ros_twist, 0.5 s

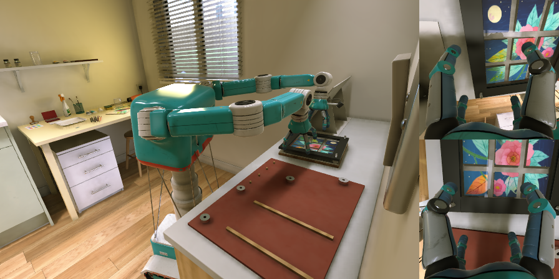R 552 40 85, 10 31 -95, 47 -85 -23, 114, tips 0 -67 124, 67 0 124, 0 61 127, -67 0 124. L 633 238 97, -6 -15 -99, 41 -90 12, 122, tips 0 69 124, 63 0 126, 0 -67 124, -68 0 123. Base. Camera 476 -856 472, -32 87 -38, 95 31 -8

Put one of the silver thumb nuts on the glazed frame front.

right_twist: {linear: {x: -0.132, y: -0.221, z: 0.005}, angular: {x: -0.15, y: 0.05, z: 0.00}}
right_gripper: {position: 0.110}
right_thumb: {thumb_x: 0.000, thumb_y: 0.018, thumb_z: 0.000}
right_index: {index_x: -0.029, index_y: 0.000, index_z: 0.000}
right_middle: {middle_x: 0.000, middle_y: 0.003, middle_z: -0.001}
right_ring: {ring_x: 0.031, ring_y: 0.000, ring_z: 0.001}
left_twist: {linear: {x: -0.120, y: 0.056, z: 0.173}, angular: {x: 0.05, y: -0.03, z: 0.00}}
left_gripper: {position: 0.105}
left_thumb: {thumb_x: 0.000, thumb_y: -0.003, thumb_z: -0.001}
left_index: {index_x: 0.005, index_y: 0.000, index_z: -0.004}
left_middle: {middle_x: 0.000, middle_y: 0.000, middle_z: -0.003}
left_ring: {ring_x: -0.002, ring_y: 0.000, ring_z: -0.004}
cmd_vel: {linear: {x: 0.000, y: 0.000}, angular: {z: 0.002}}
